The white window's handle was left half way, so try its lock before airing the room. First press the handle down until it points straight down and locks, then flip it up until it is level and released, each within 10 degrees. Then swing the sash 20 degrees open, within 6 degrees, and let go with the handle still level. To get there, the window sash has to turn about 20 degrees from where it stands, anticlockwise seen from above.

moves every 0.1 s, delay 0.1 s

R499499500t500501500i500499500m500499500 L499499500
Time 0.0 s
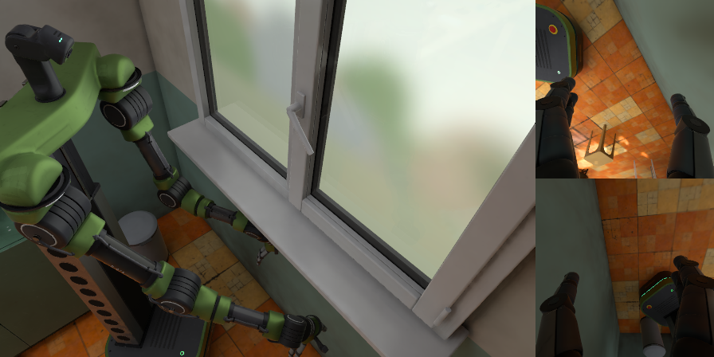C546 R536817367508600499423505436126t500425646i512574647m488574647e438732371 L509819449503600497600497502126t500575645i512426647m488426647e410753483

R495494498499498498500t500509500i500491500m500491500
R489486493497496495500t500512500i500488500m500488500
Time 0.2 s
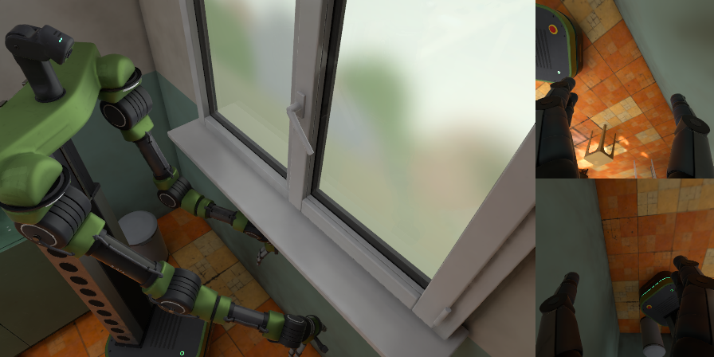C546 R536817367508600499423505436126t500426646i512573647m488573647e438732371 L509819449503600497600497502126t500575645i512426647m488426647e410753483

R480475489495492492500t500511499i500489499m500489499
R472464486494489489500t500510499i500490499m500490499 L499499501
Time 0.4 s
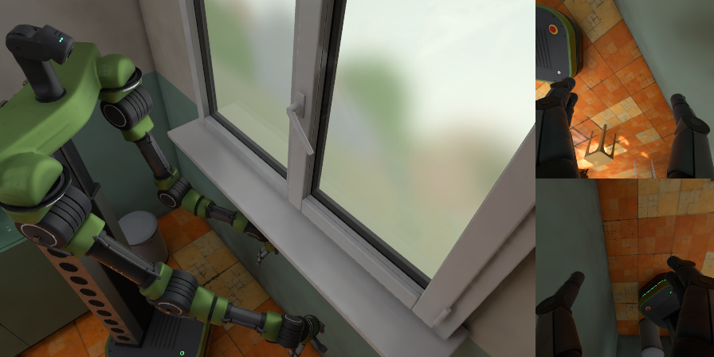C546 R535815365511599498425506434111t500435646i512563647m488563647e436734371 L509819449503600497600498502126t500575645i512426647m488426647e410753483

R467453485492487486500t500511500i500489500m500489500
R465445486491485484500t500512500i500488500m500488500
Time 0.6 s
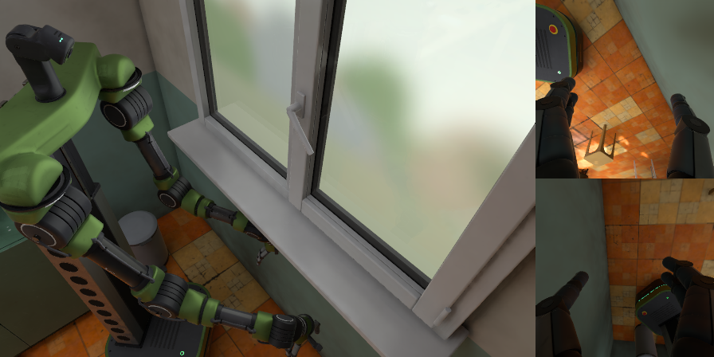C546 R531810363517598495430509429099t500441645i512557646m488557646e428740372 L509819449503600497600498502126t500575645i512426647m488426647e410753483

R465439490490484483500t500512500i500488500m500488500
R467436494490483482500t500512500i500488500m500488500
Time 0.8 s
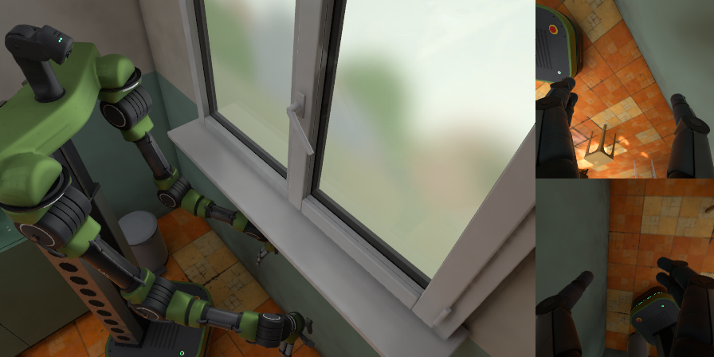C546 R526801361526596492437511424084t500448645i512550647m488550647e418746373 L509819449503600497600498502126t500575645i512426647m488426647e410753483

R469434498490483482500t500512500i500489500m500489500
R471433501490482482500t500508500i500494500m500494500
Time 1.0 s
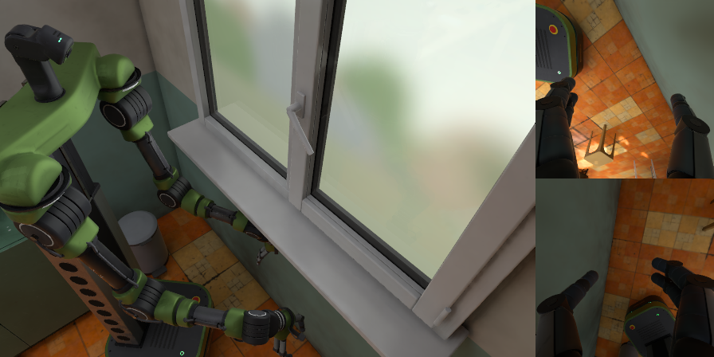C546 R521791360536593490445513417070t500456645i512543647m488543647e410750374 L509819449503600497600498502126t500575645i512426647m488426647e411753483

R472433503489482482500t500503500i500497500m500497500
R474432506489482482500t500507499i500494499m500494499
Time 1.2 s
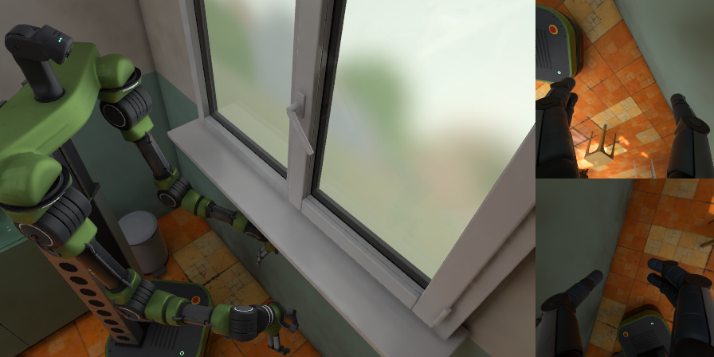C546 R517781360546588489454513412061t500461645i512539647m488539647e403752375 L509819449503600497600498502126t500575645i512426647m488426647e411753483

R476432509489483482500t500515497i500488498m500488498
R478431511490483482500t500504500i500497500m500497500
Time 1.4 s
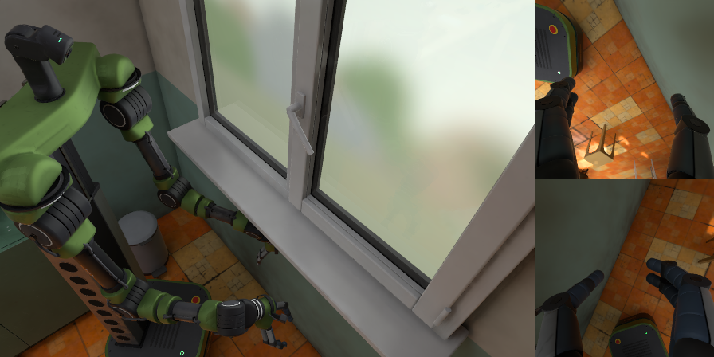C546 R513770360556582489464511407055t500464645i512536646m488536646e398753376 L509819449503600497600498502126t500575645i512426647m488426647e411753483

R480432513490483482500t500495501i500503501m500503501
R482432514490482482500
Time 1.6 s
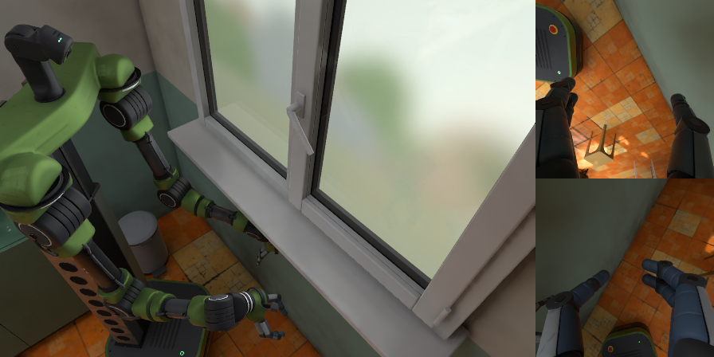C546 R510759362564576489474509404046t500469644i512532646m488532646e395754377 L509819449503600497600498502126t500575645i512426647m488426647e411753483

R483432516490482482500
R484432517490483482500
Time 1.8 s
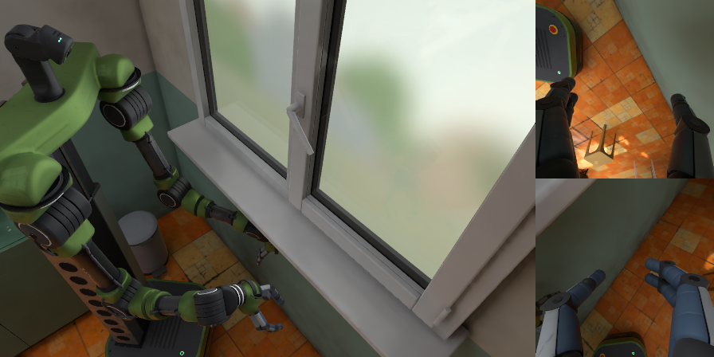C546 R507748364572568492484506401055t500463645i512536647m488536647e394754377 L509819449503600497600498502126t500575645i512426647m488426647e411753483

R485432519490483482500
R486433520490483482500
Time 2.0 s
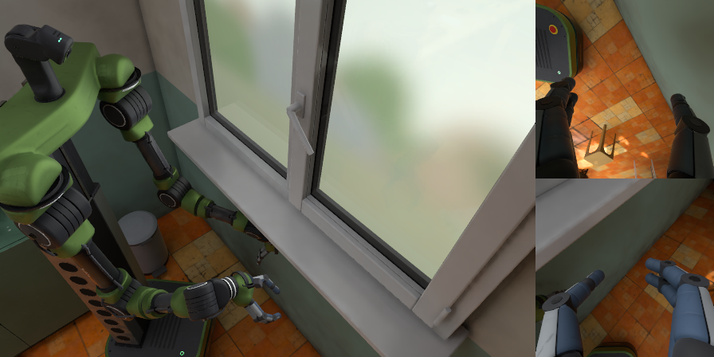C546 R505738367579561496493501400057t500463645i512536647m488536647e394754376 L509819449503600497600498502126t500575645i512426647m488426647e411753483

R487433521489483482500
R489433522489483482500
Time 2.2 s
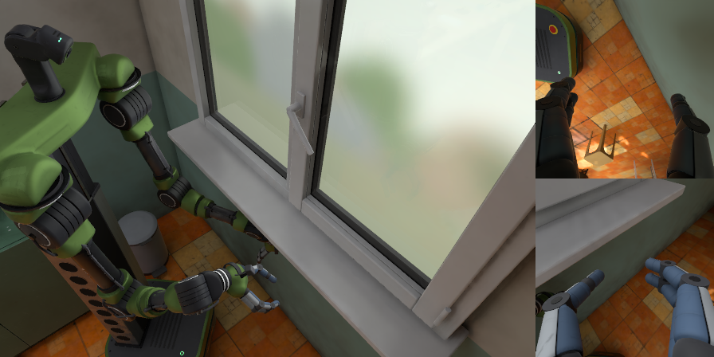C546 R503727370585553500502496400057t500462645i512536647m488536647e395754376 L509819449503600497600497502126t500575645i512426647m488426647e411753483

R490434524490482482500
R492434525490482482500
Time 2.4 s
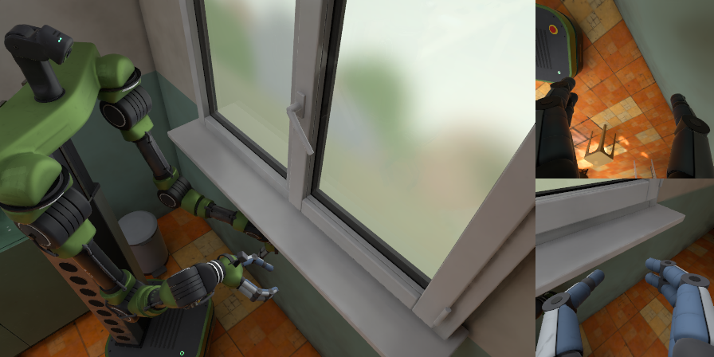C546 R502716374590544505511489401057t500462645i512536647m488536647e398753375 L509819449503600497600497502126t500575645i512426647m488426647e411753483

R493434526490482482500
R495435527490483482500
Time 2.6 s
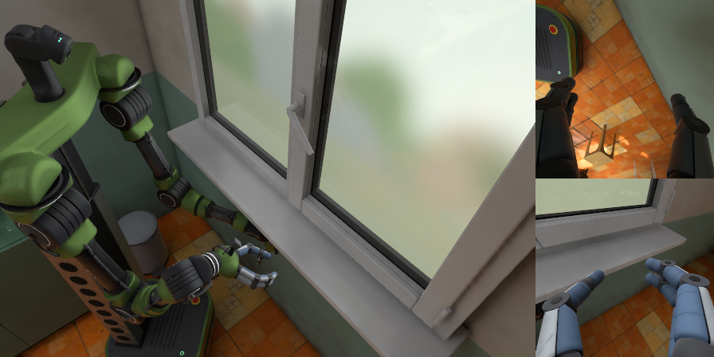C546 R501706378593536512519483403057t500462645i512536647m488536647e402752373 L509819449503600497600497502126t500575645i512426647m488426647e411753483

R496435528490483482500
R498436530490483482500
